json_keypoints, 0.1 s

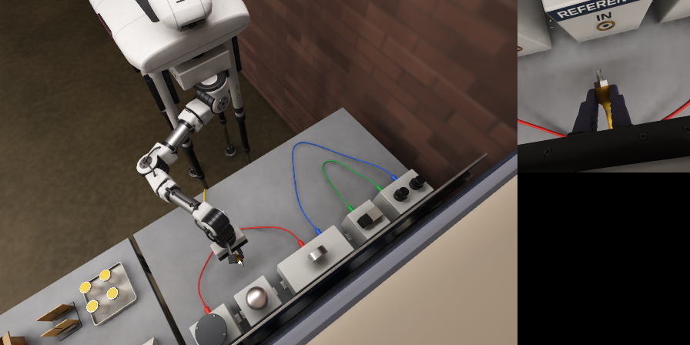R 785 -245 92, 34 2 -94, 2 -100 -1, 17. Base. Camera 1042 -269 1177, -40 22 -89, 55 83 -5
{"arm": {"points": [743.8, -247.5, 204.5, 784.7, -227.1, 92.0, 785.5, -263.7, 91.7]}, "base": [0.0, 0.0, 0.000]}

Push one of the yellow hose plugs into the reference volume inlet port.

{"arm": {"points": [770.1, -252.9, 180.2, 812.1, -242.7, 67.8, 812.2, -262.7, 67.8]}, "base": [0.1, 0.0, 0.000]}
